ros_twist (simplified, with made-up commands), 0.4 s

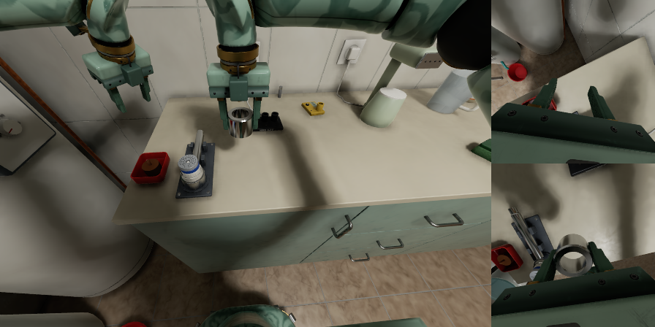R 519 -17 132, 0 -1 -100, -5 -100 1, 57. L 622 257 143, 21 27 -94, 79 -62 -1, 60. Base. Head -4 49. Camera 194 -5 358, 66 -5 -75, -7 -100 0

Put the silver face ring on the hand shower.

right_twist: {linear: {x: -0.110, y: 0.195, z: 0.003}, angular: {x: -0.01, y: 0.00, z: 0.27}}
right_gripper: {position: 0.048}
left_twist: {linear: {x: 0.120, y: 0.107, z: 0.008}, angular: {x: 0.00, y: 0.00, z: 0.00}}
left_gripper: {position: 0.060}
cmd_vel: {linear: {x: 0.000, y: 0.000}, angular: {z: 0.000}}
head: {pan: 0.00, tilt: 0.00}
